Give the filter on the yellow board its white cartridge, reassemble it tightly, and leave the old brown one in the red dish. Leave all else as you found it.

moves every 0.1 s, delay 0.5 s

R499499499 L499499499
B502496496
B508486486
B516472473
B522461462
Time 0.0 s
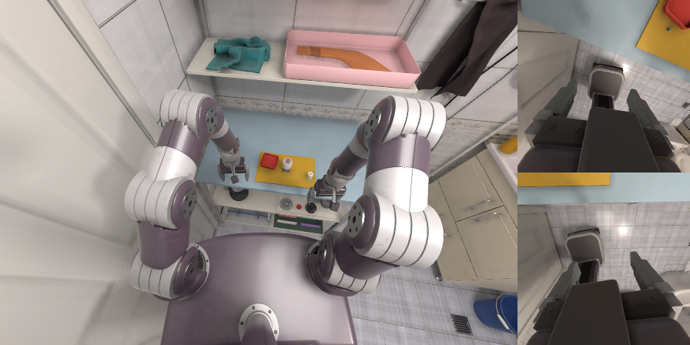C560 R565680318500600499600500501094e559556297 L476683348500600500600500501094e468565314

B525454456
B526452454
R500499498 B524455457
B519464464
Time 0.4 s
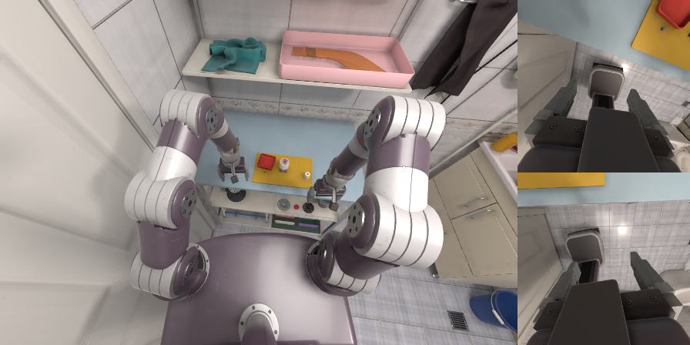C559 R567679319501600499600499501094e563556299 L478683349501600501600499501094e471565316

B513476476
L495499496 B506489489
hold
hold
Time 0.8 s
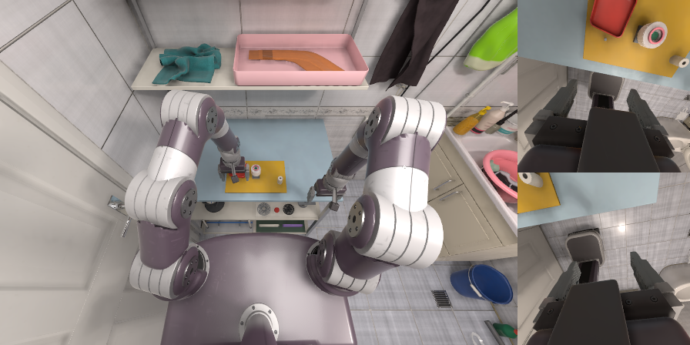C560 R565681318499600499600501501094e557556295 L475683347500600500600500501094e466565313

hold
hold
hold
hold
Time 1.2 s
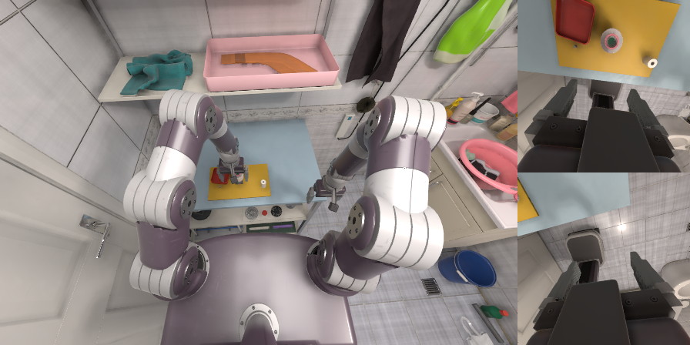C560 R564680318499600499600501501094e557556296 L475683347500600500600500501094e465564313

hold
hold
R497499500501499500500 L499500500500501500496
R496500503502499499496 L500501503500502500492
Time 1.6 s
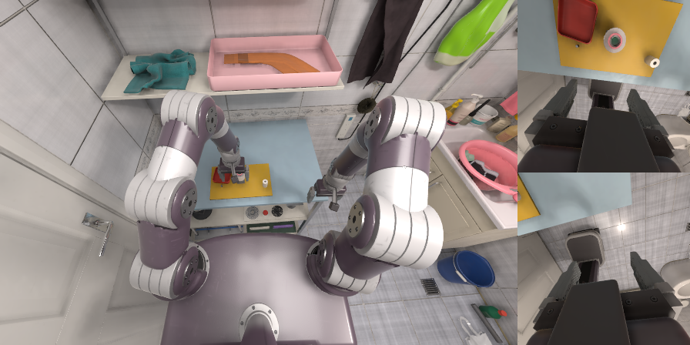C560 R565680318500600499600500501094e559556297 L476683348500600500600500501094e468565314

R493502507505498499500 L500503505500505500500
R488503510507496499494 L500504505500507500495
R483503512509495498500 L500504506500509500500
R479503515512494498493e485505497 L499504508500512500496e500504504
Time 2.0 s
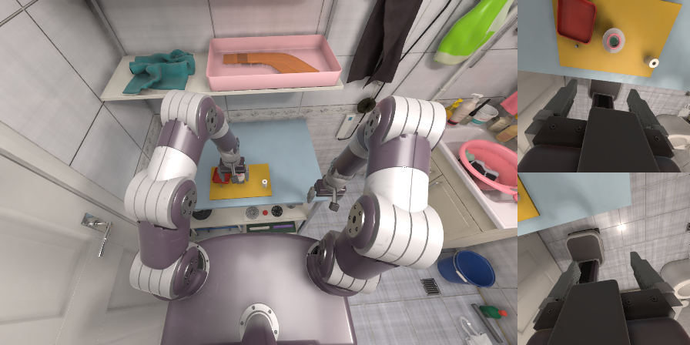C560 R565680319500600500600500502094e559556297 L476683348500600500600500501090e468565315

R474504517514493499500e484506501 L499505508500514500500
R469504518515492500494 L500506509501514499496
R466505516515492501500 L501506511501515499500
R465505516516492502493 L500507511500515500496
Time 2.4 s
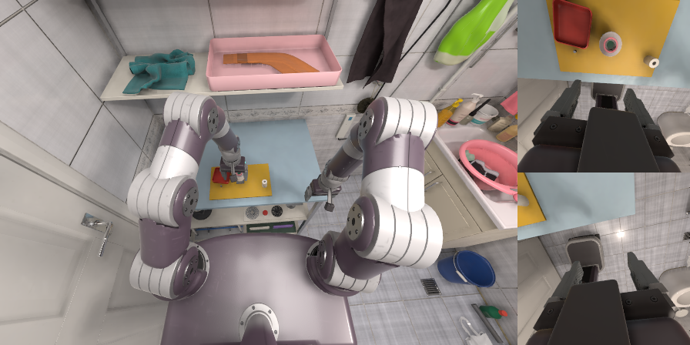C560 R560682323502600509600498507084e555557298 L477685351500600500600500491081e468567316

R465504514516491503500 L500506511500515500500
R464504511515491504493 L500506510500515500496
R463504509515491505500 L500506510501514500500
R462504508515491506497 L500506509501514500500
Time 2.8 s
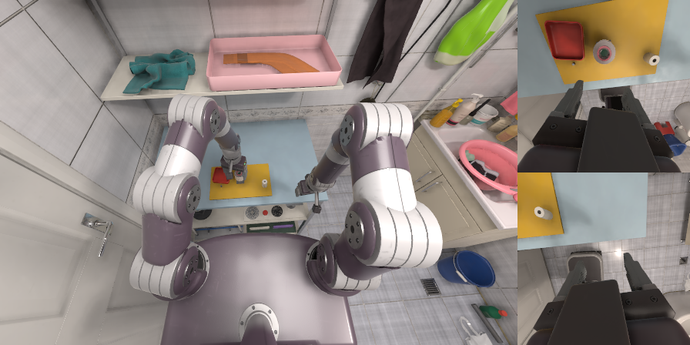C560 R549684331501595530598494517071e548561299 L477688355500600500595500469073e468571319

R460503506514491507500 L500505508500515500500
R460503504514491507500 L501504508500515500500
R459503501514491508500 L501504507500515500500
R459504499513491509500 L500504506501514500500
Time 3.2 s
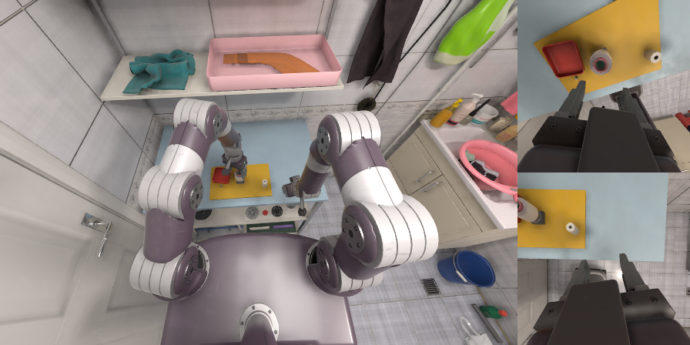C560 R533687337492586550596493528057e539567300 L477691360500600500586500448065e468576322

R461503497512491509500 L500503505501513499500
R464502495511491508500 L500502504500512500500
R470502495508493507500 L500502504500510500500
R477501495506494506500 L501502503500508500500
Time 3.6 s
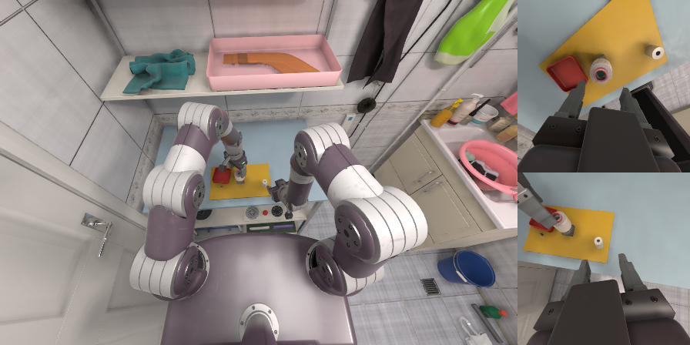C560 R518688339479574563592494538054e532574301 L477693364500600500574500432065e468579323

R485500496504496505500 L500501502500506500500
R491500497503497503500 L500500501
R496500498 L500500500501501500500
hold
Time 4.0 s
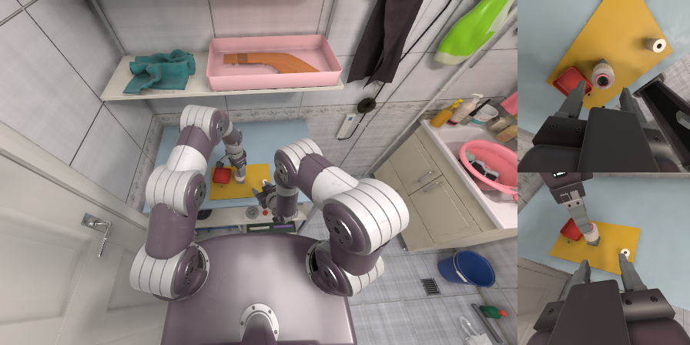C560 R502690338463560571588498548054e523585300 L478695366500600500559500419065e469582325

L501499499
hold
hold
hold
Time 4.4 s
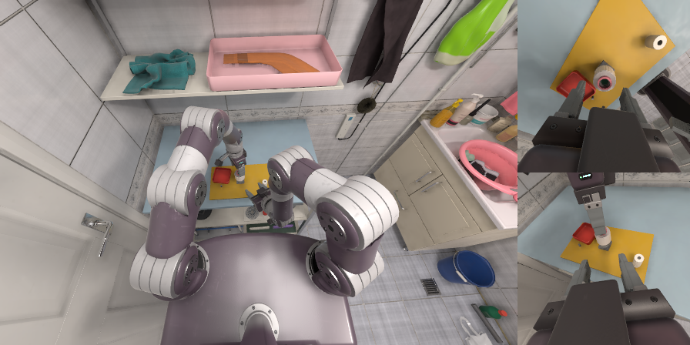C560 R496690338455553572585500553054e520590299 L477696367500600500553500415065e468583325

hold
R500498499 L500498498
hold
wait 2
L500509499
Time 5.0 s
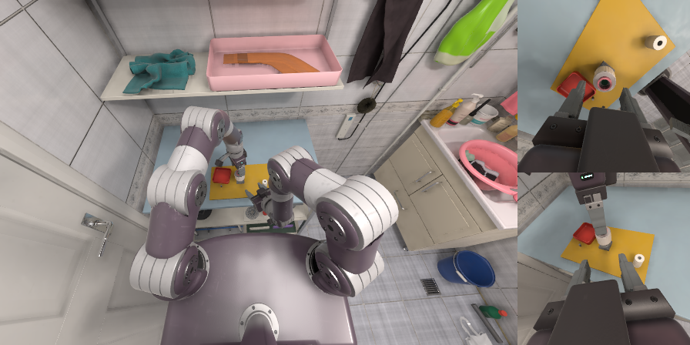C560 R496690338455553572585500553054e520590299 L478696368500600500553500415065e469583325

L501519499
L501525498
L501526499
L500521499
L500514499
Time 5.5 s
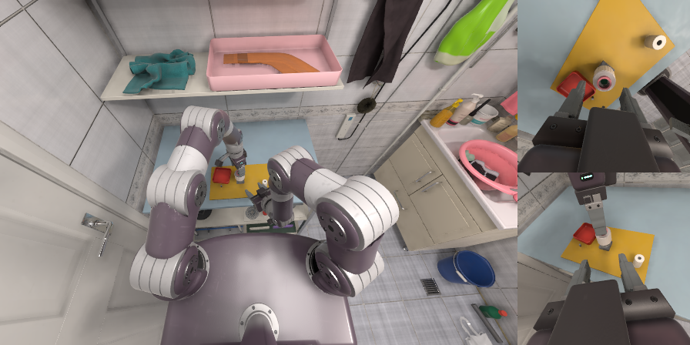C560 R496690338455553572585500553054e520590299 L478696367500600500553500415065e469584326

L500507499
hold
hold
hold
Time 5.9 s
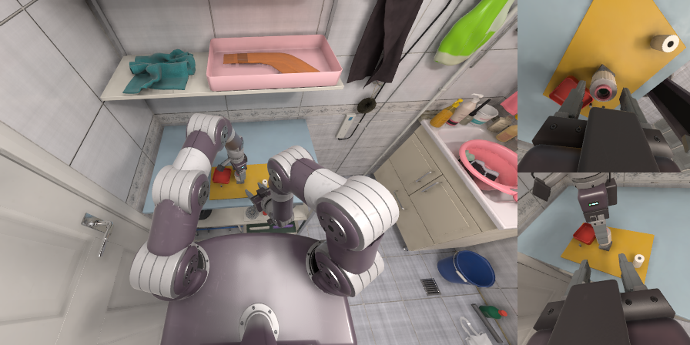C560 R496690338455553572585500553054e520590299 L478706367500600500553500415065e469592328

L500499499500500500460
L500499499500500500460
L500499499500500500460
L500499499500500500490
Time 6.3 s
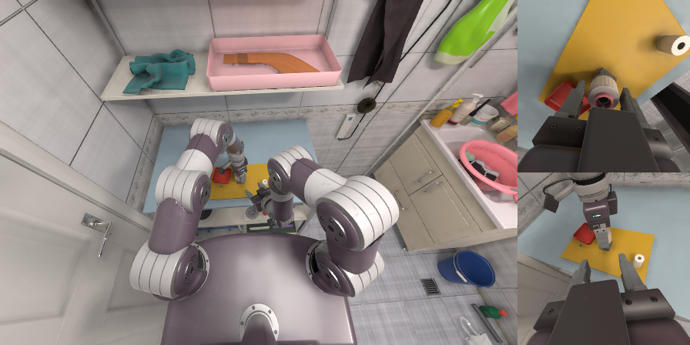C560 R496690338455553572585500553054e520590299 L478710367500600500553500415065e469595328

L500499499500497500490
L500499499500490500490
L500499499500481500500
L500499499500471500500
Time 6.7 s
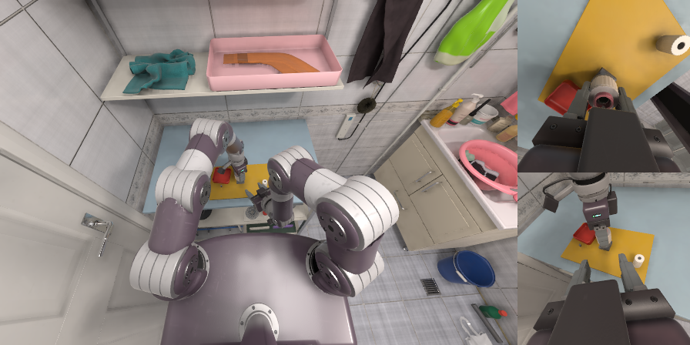C560 R496690338455553572585500553054e520590299 L478710367500600500553500415048e469595328

L500499499500461500500
L500499499500454500500
L500499499500450500500
L500499499500450500500
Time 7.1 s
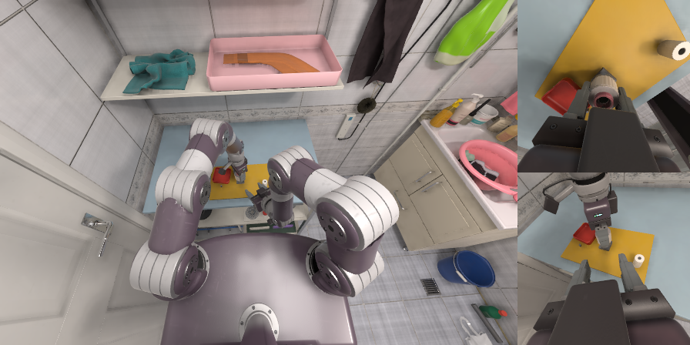C560 R496690338455553572585500553054e520590299 L478710367500600500565500424048e469595328

L500499499500450501500
L499499499500449501500
L499499499500449500500
L499499499500449500500
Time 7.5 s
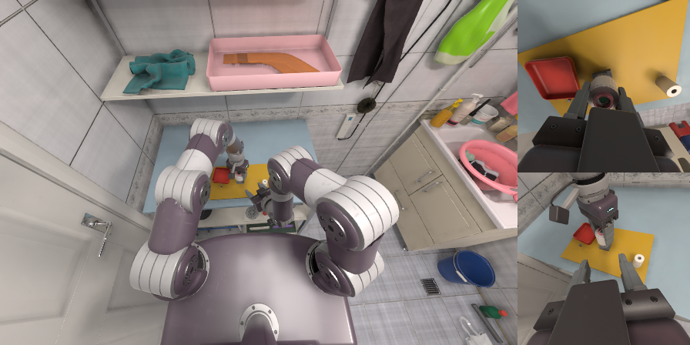C560 R496690338455553572585500553054e520590299 L478710367501600500595500470048e469595328

L499499499500449501500
L499499499500450501500
L499499499500450501500
L499499499500450501500
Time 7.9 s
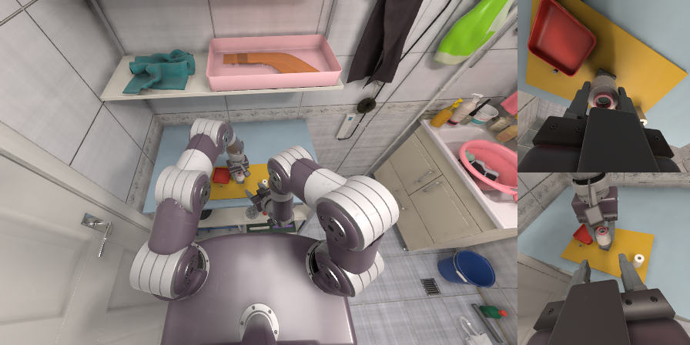C560 R496690338455553572585500553054e520590299 L478710367501600500584499554048e469595328

L499499499500450500500
L499499498500449500500
L499499498499449501500
L499499498499450501500
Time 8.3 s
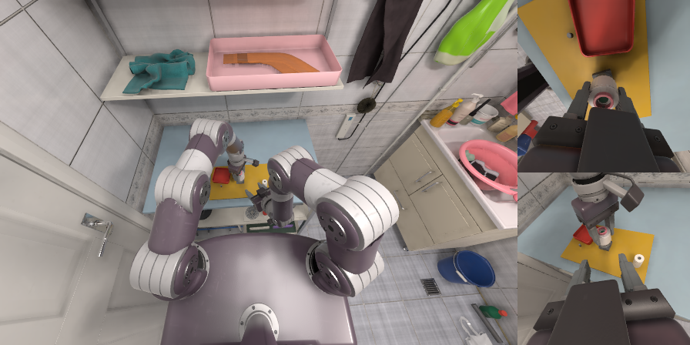C560 R496690338455553572585500553054e520590299 L478710367500600500523500597048e469595328

L499499498500454501500
L499499498500461501500
L499499498499473501500
L499499498499488500500
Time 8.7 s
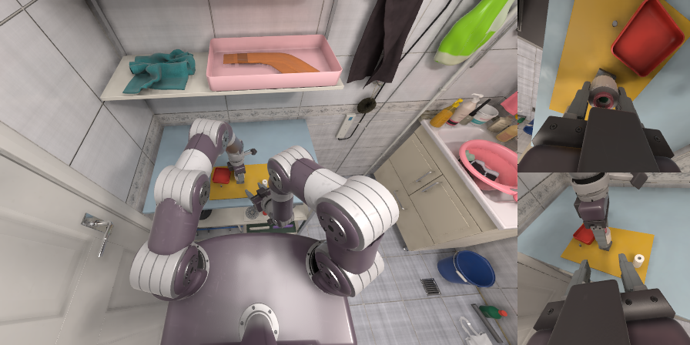C560 R496690337455553572585500553054e520590299 L478710367501600500449500586048e469595328

hold
L500499498500500501500
hold
hold
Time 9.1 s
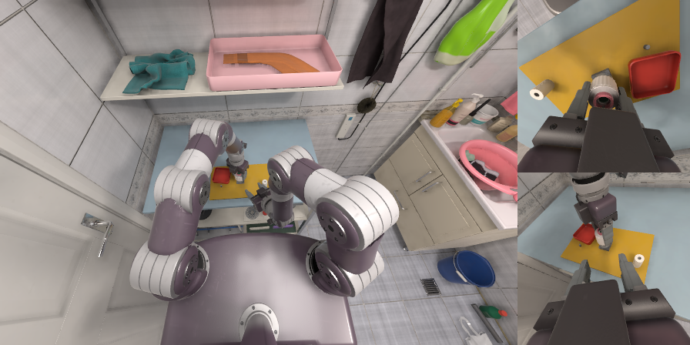C560 R496690337455553572585500553054e520590299 L478710367501600501412500547048e469595328

hold
L499499498499500500516
hold
hold
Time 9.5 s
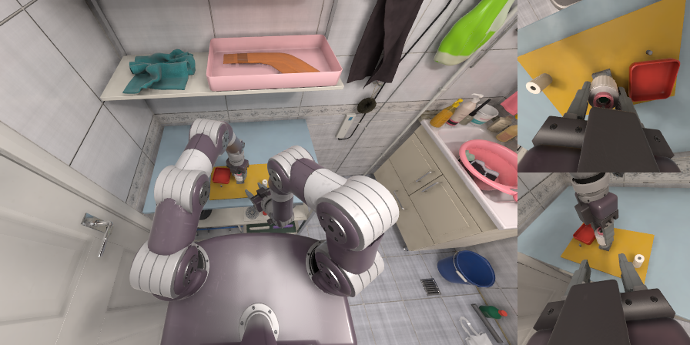C560 R496690337455553572585500553054e520590299 L478710367500600501409500541048e469595328

hold
L501499499500511500500
L501499499500532500500
L500499499500546500500
L500499499500551499500
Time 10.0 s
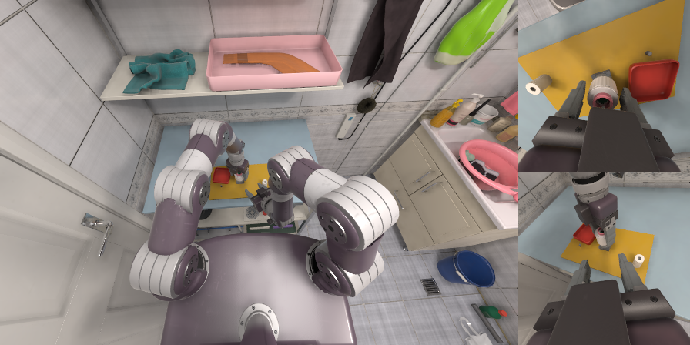C560 R496690337455553572585500553054e520590299 L478710367500600500409500541064e469595328

L500499499500553499500
L500499499501553500500
L500499499501553500500
L500499499500554500500
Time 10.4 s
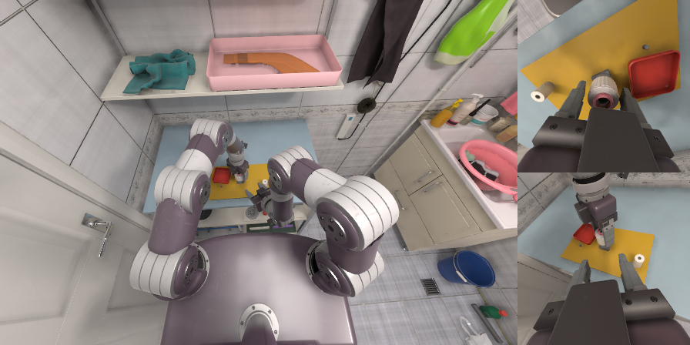C560 R496690338455553572585500553054e520590299 L478710367500600500427500568064e469595328

L500499499500554500500
L500499499500553499500
L500499499500553499500
L500499499500553500500
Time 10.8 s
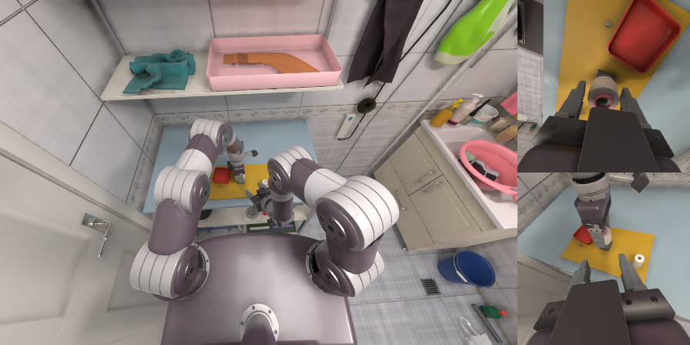C560 R496690338455553572585500553054e520590299 L478710367500600500497500600064e470595328

L500499500500553500500
L500499500500553500500
L500499499500553500500
L500499498500553500500
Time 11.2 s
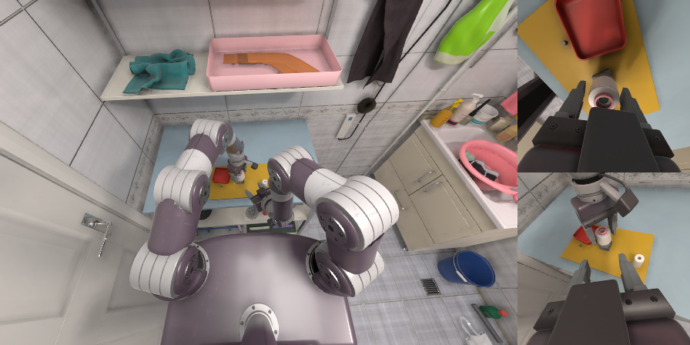C560 R496690338455553572585500553054e520590299 L478709367500600500564499577064e469595328

L500499499500554500500
L500499499500554500500
L500499499500553500500
L500499499500553500500
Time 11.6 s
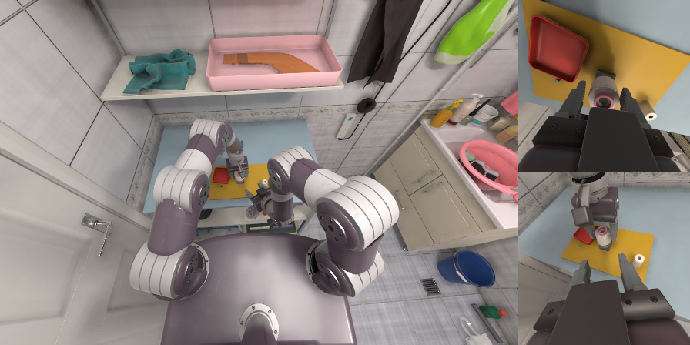C560 R496690338455553572585500553054e520590299 L478709367500600500600500497064e469595328

L500499499500553500500
L501499499500553499500
L501499499500553499500
L500499499501554500500
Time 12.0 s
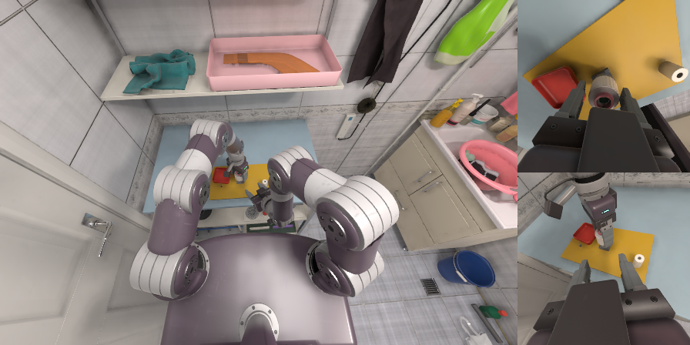C560 R496690338455553572585500553054e520590299 L478709367500600500566500425064e469595328

L500499499501554500500
L500499499500553500500
L500499499500553500500
L500499499500553499500
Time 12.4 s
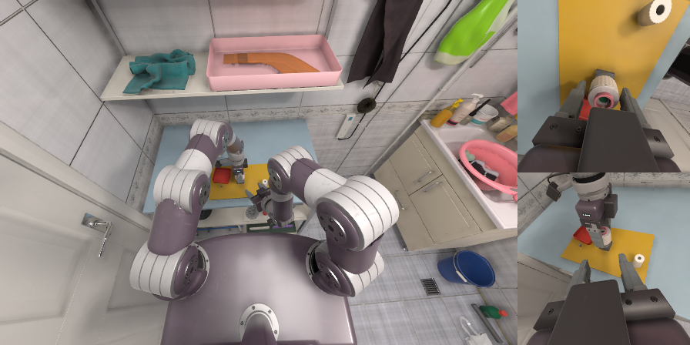C560 R496690338455553572585500553054e520590299 L478709367500600500492500400064e469595328

L500499499500547499500
L500499499500536500500
L500499499501523500500
hold
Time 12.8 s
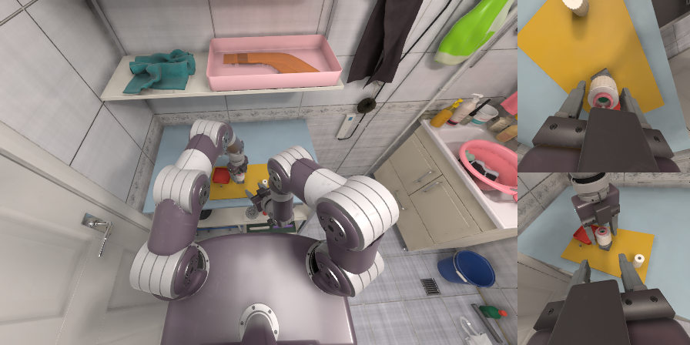C560 R496690338455553572585500553054e520590299 L478709367500600500422500438064e469595327

L500499499500502500500
hold
L500499500500500500460
L500499500500499500460
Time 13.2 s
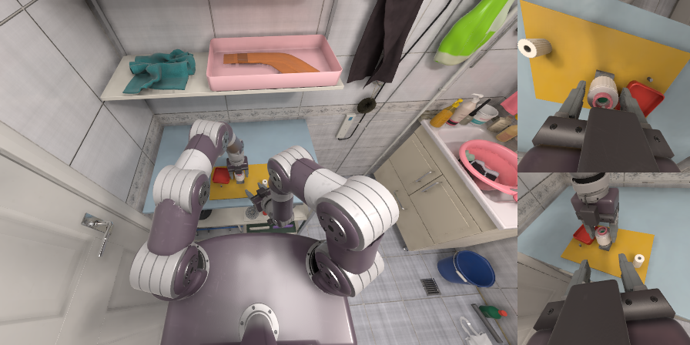C560 R496690338455553572585500553054e520590299 L478709367500600499400500492064e469595327

L500499499500499500460
L500499499500500500490
L500499499500493500490
L500499499500479500490
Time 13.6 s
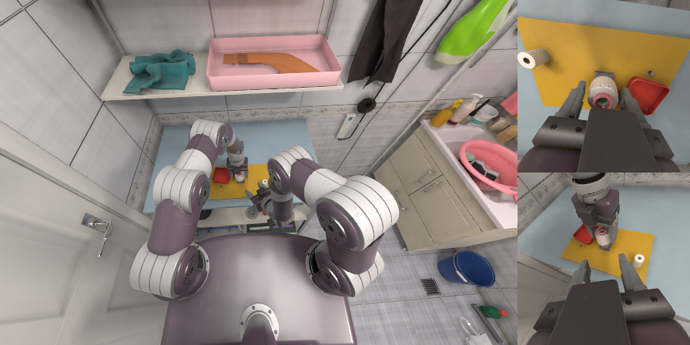C560 R496690338455553572585500553054e520590299 L478710367500600500400500501064e469595327

L500499498500465500500
L500499498500454501500
L500499499500448501500
L500499499500446500500
